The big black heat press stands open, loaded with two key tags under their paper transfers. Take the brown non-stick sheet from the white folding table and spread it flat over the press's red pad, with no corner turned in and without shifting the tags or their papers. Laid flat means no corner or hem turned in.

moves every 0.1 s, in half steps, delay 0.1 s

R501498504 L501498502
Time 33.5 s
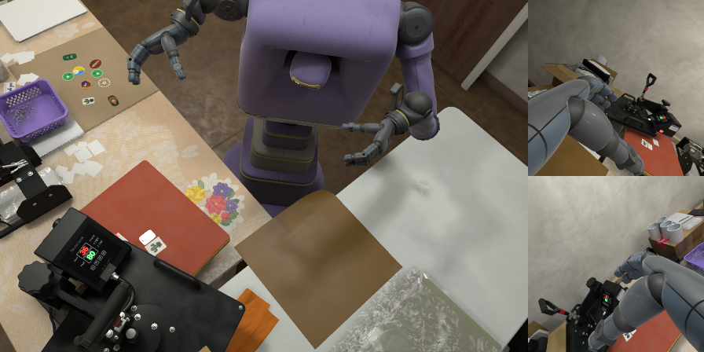C561 R466672394506537407403524503083t517489604i526592607m507592607e437650487 L578703381407537500504509599083t517511604i526408607m507408607e658749432

R501502502 L501504502e514496498
R500516500e507506502 L501516502e535496493
R502532499e509518503 L503532501e545504490
R503544501e506530500 L502544499e544514492
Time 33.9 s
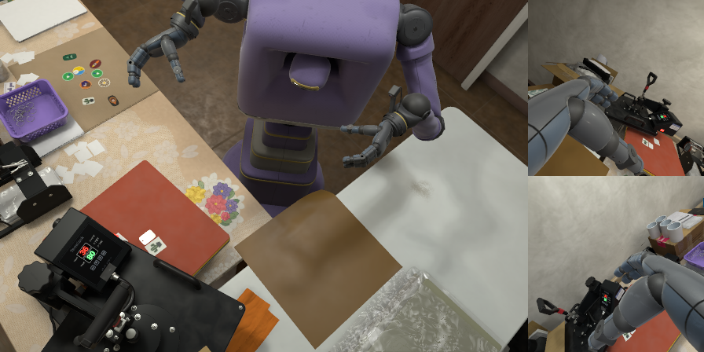C561 R466675394506538408403524503083t517489604i526592607m507592607e437651487 L578706381407538500504509600083t517511604i526408607m507408607e662749431

R501550502e503536497 L502548499e537520497
R501544502e501536497 L501542502e526524496
R501538504e501536497 L501538504e518526492
R501534504e501538497 L501534504e515526489
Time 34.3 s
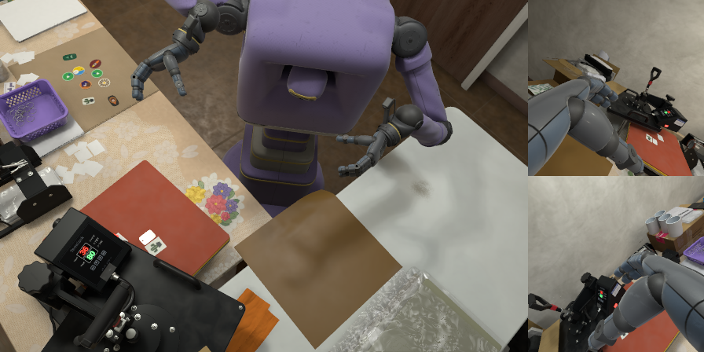C561 R466686394507537408403524503083t517489604i526592607m507592607e438658487 L578717380407537500504509600083t517511604i526408607m507408607e670753430

R501534504e500540500 L501534504e517524488
R499528504e501540502 L501530504e516522484
R500514506e503530503 L501514504e513512483
Le507500489
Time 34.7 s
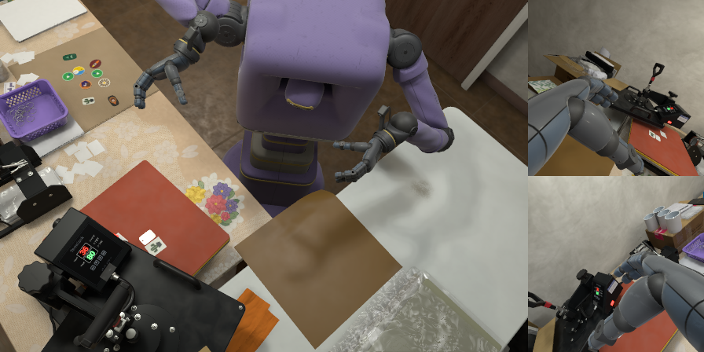C561 R466694394507538408403524503083t517489604i526592607m507592607e438667488 L578724381407537500504509600083t517511604i526408607m507408607e674758428

hold
hold
hold
L501500502
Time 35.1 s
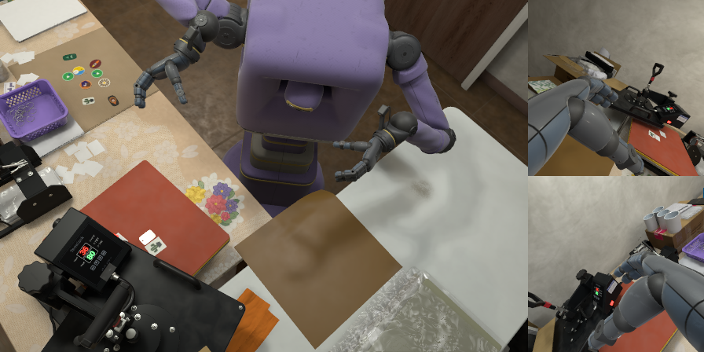C561 R467693394507537408403524503083t517489604i526592607m507592607e438669488 L578724381407537500504509599083t517511604i526408607m507408607e674758426

R501500502499500498500t500511501i500488500m500488500 L502506499499500498500
R499504503499500496500 L504518494499500496500
R496508501499500492500t500513501i500489500m500489500 L509530489500498494500
R493512498500502487500t500512500i500489500m500489500 L512538484501498491500
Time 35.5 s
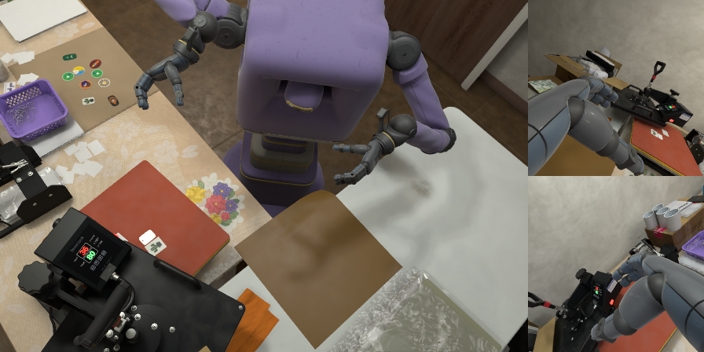C561 R466694394508537407403526502068t517499606i526582607m507582607e438670488 L579727380408539500504509599083t517511604i526408607m507408607e675759427

R491518497501502483500t500513500i500488500m500488500 L511542482501500489500
R490528495503500476500t500501500i500499500m500500499 L511544482499500490500
R488536495503500470500t500511499i500493499m500497499 L511544482499498490500
R487542494502502466500t500503500i500496500m500496500 L511544482499498490500
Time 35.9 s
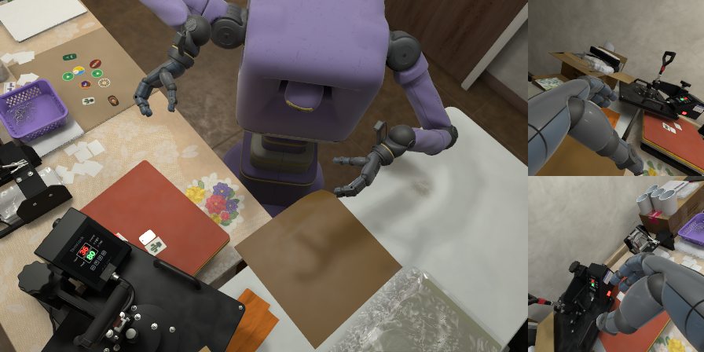C561 R464701393514537408410544504049t517509606i526574606m507574606e432679487 L581738375412547499504509600083t517511604i526408607m507408607e678759431

R491546492503502463500t501512499i500489499m500494500 L511544482499498490500
R493548492503502463500t500499500i500497500 L511544482501498491500
R498550492503502465500t500511498i500492498m500496499 L511542482501500491500
R501552491505502465500t499496500i500501500m500501500 L512542484499500490500
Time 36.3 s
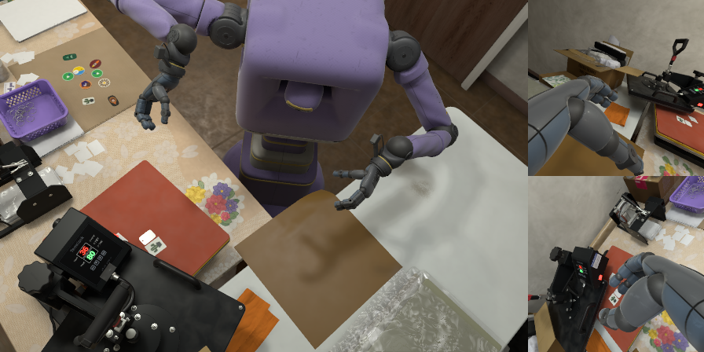C561 R463711391521534408423564506036t517516605i526567606m507567606e428690486 L583747371415553498503509600083t517511604i526408607m507408607e679760433

R504550492505502463500 L513544483499498490500
R508550491505502463500 L511544482501498489500
R512552492505504465500 L511542482501498489500
R515552493505504465500e496576487 L511542482499498490500
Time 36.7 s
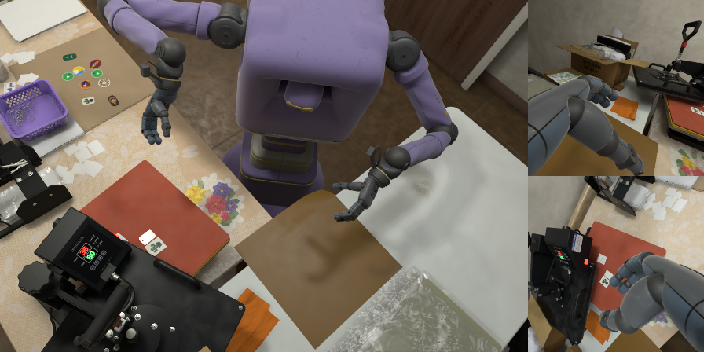C561 R465724388529530409447584511039t516513605i526568606m507568606e424709482 L586759366420560497503508600083t517511604i526408607m507408607e679760434

R518552492505502463500e500578487 L511544482499500492500
R522552491507502464500e501558491 L511544482501500491500
R527550493507502464500e506538492 L513542481501498489500
R532550494507504464500e506538492 L511542482499498490500
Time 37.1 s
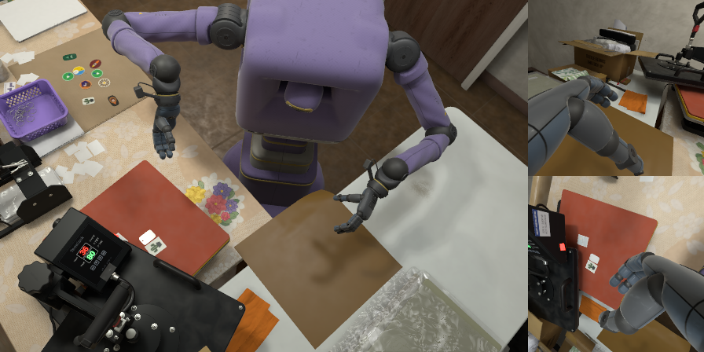C561 R470736385535525410473595516040t516513605i526568606m507568606e425723480 L588769361425566497503508600083t517511604i526408607m507408607e678761434

R535552493508504466500e508546487 L511542482499498490500
R541550491510504465500 L511544482501498489500
R545548490512504465500 L511544482501500489500
R551548490512504465500 L511544482499500490500
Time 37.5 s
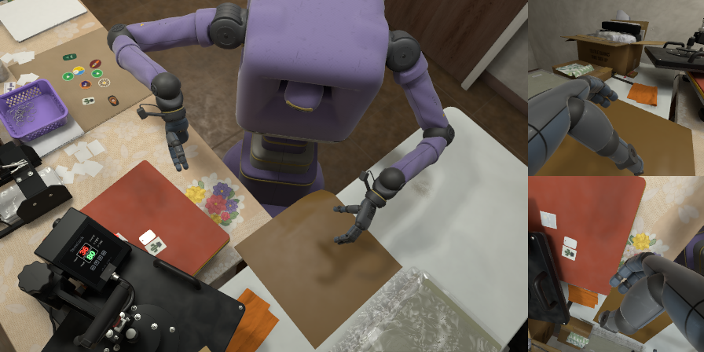C561 R478746383538522410497597523040t516513605i526568606m507568606e426731477 L590778357430571496503508600083t517511604i526408607m507408607e677762434

R560550491512504467500 L511542482499498492500
R566550489515506468500 L511542482499498492500
R572548489517508469500 L509544482499498492500
R581548491522508472500e543562450 L507544483499498492500
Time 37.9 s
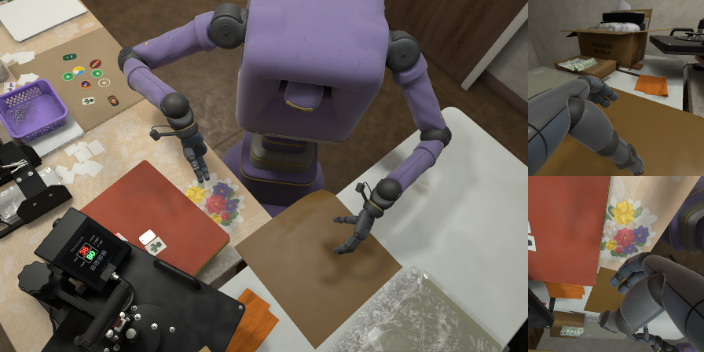C561 R492758380540522411522592532040t516513605i526568606m507568606e432746471 L592789352435576496503508600083t517511604i526408607m507408607e675763433

R587548491524508476500e549558444 L504540486500500494500
R592548493524510482500 L501534489501500496500
R596548496525512488500 L499530492
R595546501525514494500 L498530492499500498500
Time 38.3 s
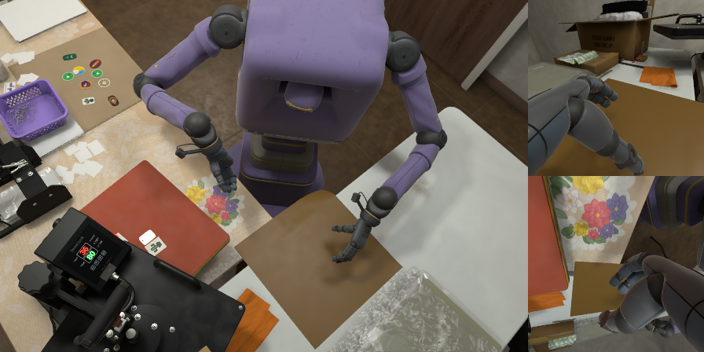C561 R512769378538531413540580546040t516513605i526568606m507568606e443759459 L593798349438578496503508600083t517511604i526408607m507408607e672765431

R594548505526516502500 L498532492
R592552510524518509500 L496530493
R590554517520520517500 L494528494
R586556527515520520500 L494526496
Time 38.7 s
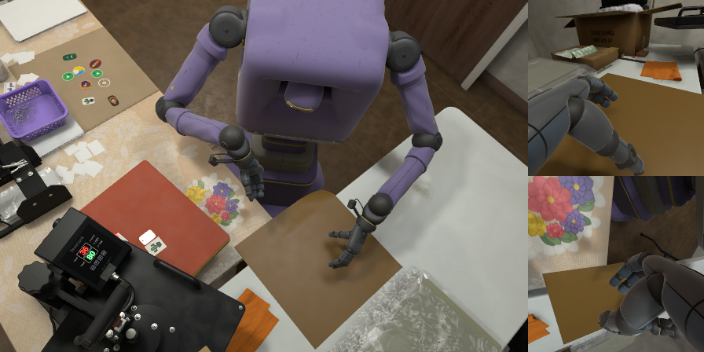C561 R532781379526548416544572554040t516513605i526568606m507568606e460769447 L592805347438579496503508600083t517511604i526408607m507408607e669767430

R585558536509518522500 L497518497
R581558543505514523500 L498506501
R577558549498510526500e567510478
R570560555490506528500e548492468
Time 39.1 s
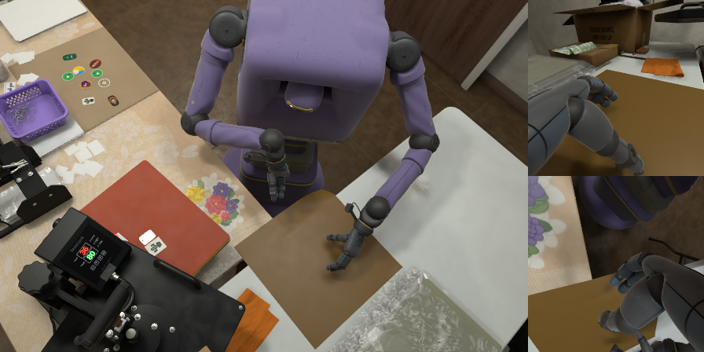C561 R551794387506556417537576554040t516513605i526568606m507568606e480776441 L591809346438579496503508600083t517511604i526408607m507408607e667768430

R553558552486502528500e538486467
R535552543483498525500e527470453
R522544535480496521500e522446432
R510538524477494520500e527426422
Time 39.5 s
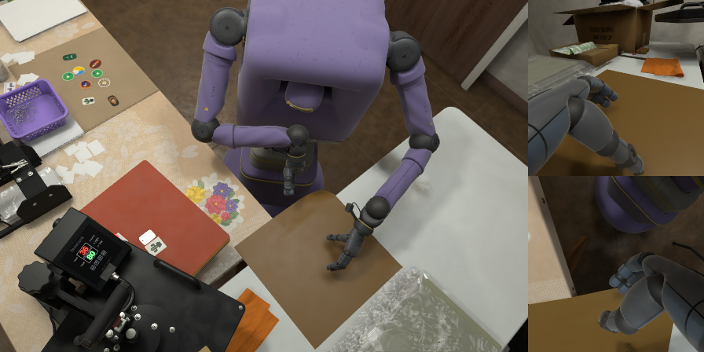C561 R561806397495544410521588542040t516513605i526568606m507568606e489773433 L591809346438579496503508600083t517511604i526408607m507408607e667768430

R499536515475492519500e539420424
R489528504472492517500e547424437
R483520493473494515500e547432451
R482510489478494511500e541446466
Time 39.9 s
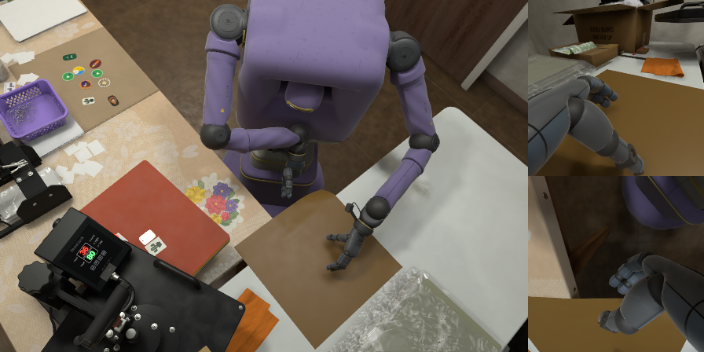C561 R561813399496523403506597523040t516513605i526568606m507568606e497756417 L591809346438579496503508600083t517511604i526408607m507408607e667768430

R486504488483494507500e532460477
R489500491489496506500e521472487
R492498494492498502500e515482493
hold
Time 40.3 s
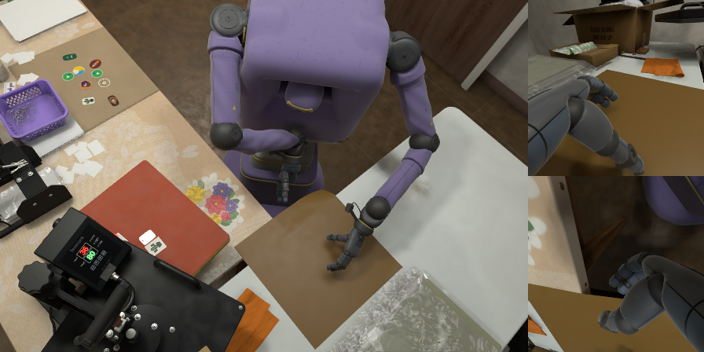C561 R558813396499511401500599511040t516513605i526568606m507568606e505747411 L592809346438579496503508600083t517511604i526408607m507408607e667768430

hold
hold
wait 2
R499498504 L497494503
hold
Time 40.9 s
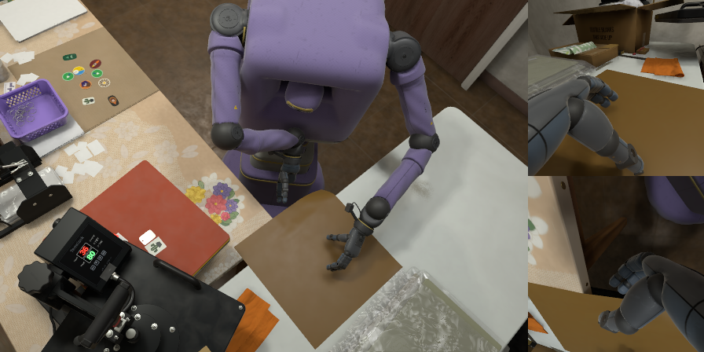C561 R558814396499511401500599511040t516513605i526568606m507568606e505746411 L591809346438579496503508600083t517511604i526408607m507408607e667768430

R499496504
hold
hold
hold
L499506503
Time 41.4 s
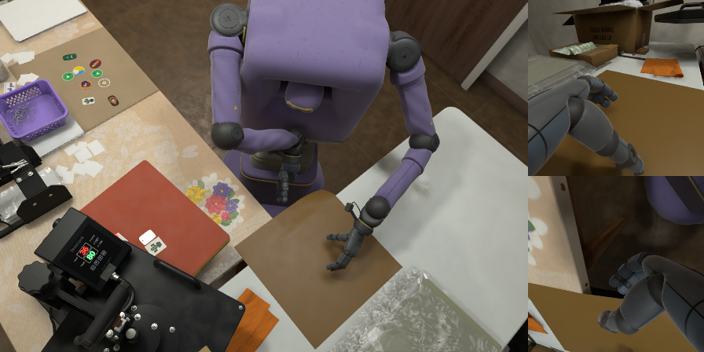C561 R558813396499511401500599511040t516513605i526568606m507568606e505746411 L591808346438579496503508600083t517511604i526408607m507408607e667768430

L499518503
L499522503
L499518503
L499516503
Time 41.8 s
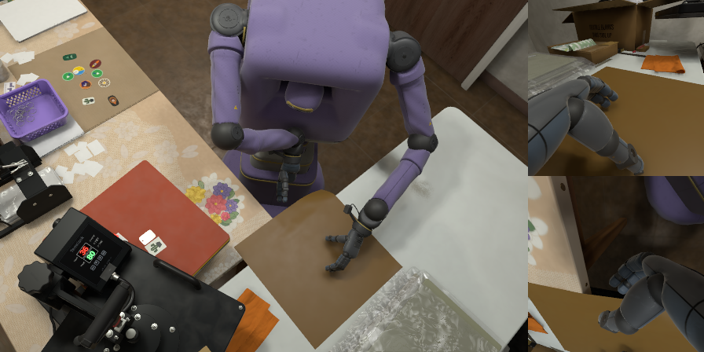C561 R558813396499511401500599511040t516513605i526568606m507568606e505746411 L591812346438579496503508600083t517511604i526408607m507408607e666769430

L499512503
L499510503
L499508503
hold
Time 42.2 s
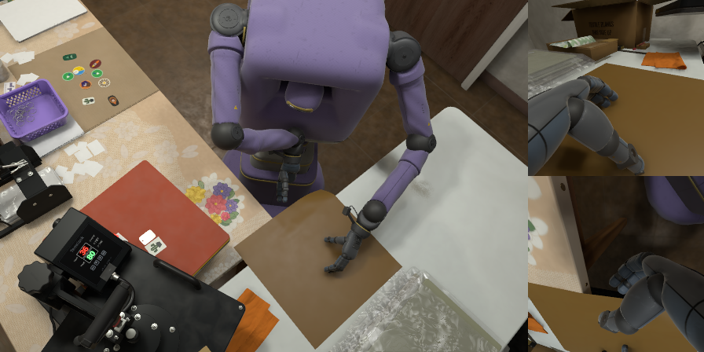C561 R558813396499511401500599511040t516513605i526568606m507568606e505746411 L591815346438578496503508600083t518511604i526408607m507408607e665770430

hold
Lt498500500
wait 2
Lt497500500
L504504505
L513504513
L524504524
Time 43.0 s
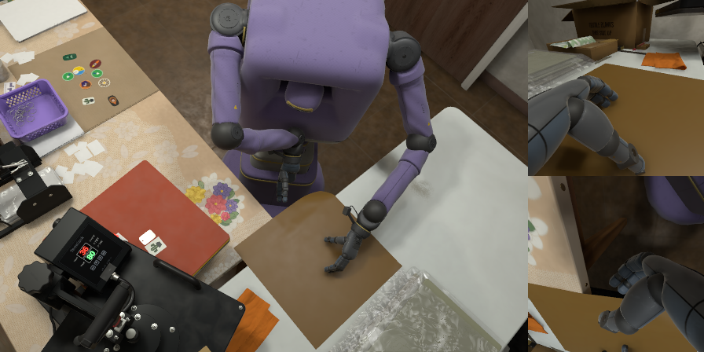C561 R558813396499511401500599511040t516513605i526568606m507568606e505746411 L592815347438578495503508600083t518511604i526408606m507408606e665770430

L533504531t496500500
L536502534
L539502536
L539502536t496500500
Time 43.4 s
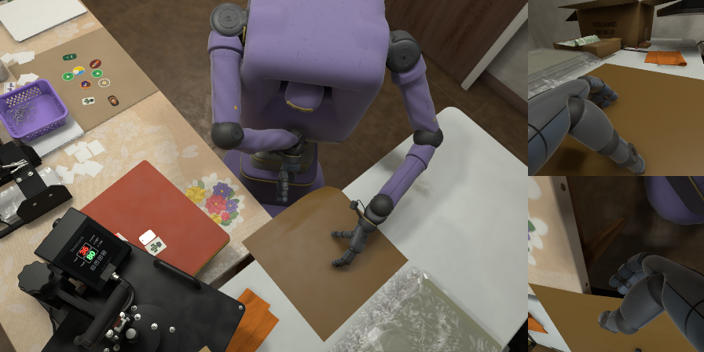C561 R558813396499511401500599511040t516513605i526568606m507568606e505746411 L599815352438578496503508600083t518511604i526408606m507408606e671769435

L539502536t496500500
L536502534t495500500
L536500534499500498500
L537500536
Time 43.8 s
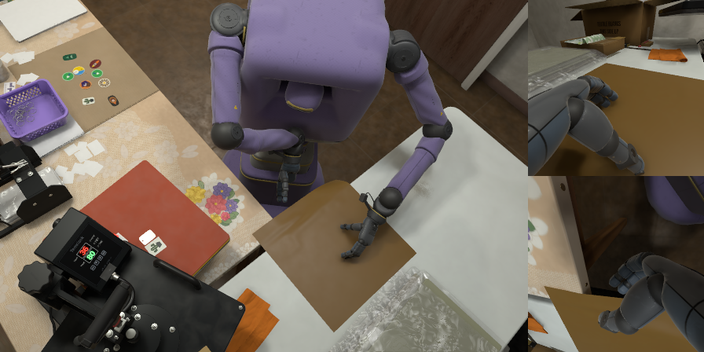C561 R558813396499511401500599511040t516513605i526568606m507568606e505746411 L607815359438578496503508600083t517511604i526408606m507408606e679766441

L539500536
L536500533
L528500527
L517500520
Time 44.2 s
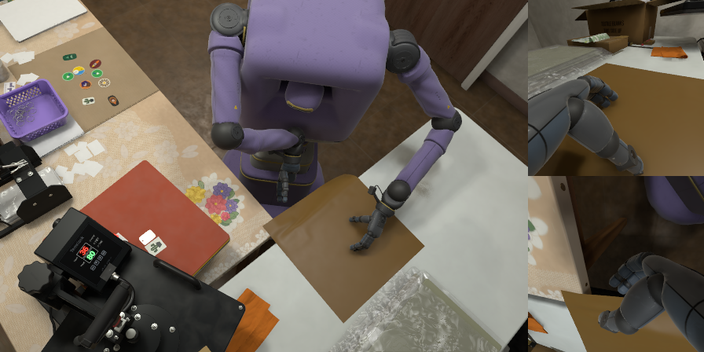C561 R558813396499511401500599511040t516513605i526568606m507568606e505746411 L615815366438579496502507600083t516511604i526408606m507408606e686761447

L507500510t497500500
hold
hold
Lt498499500
L499500504
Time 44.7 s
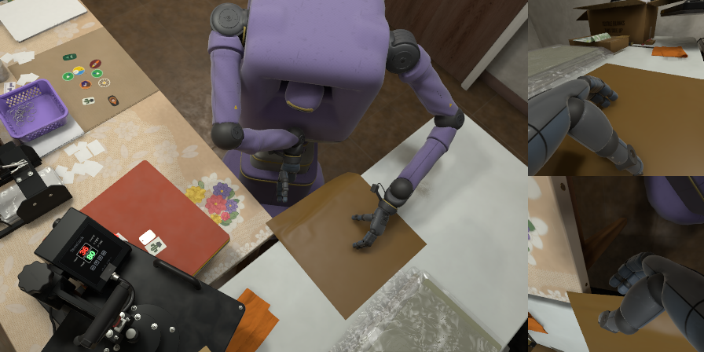C561 R558813396499511401500599511040t516513605i526568606m507568606e505746411 L617815367438578496502507600083t516511604i526408606m507408606e688760449

R499508496 L499490504
R501520491e509502501 L499474504
R501526485e513502502 L501456504t501500500
R501522477498500501500e509502501 L504442505t503500500
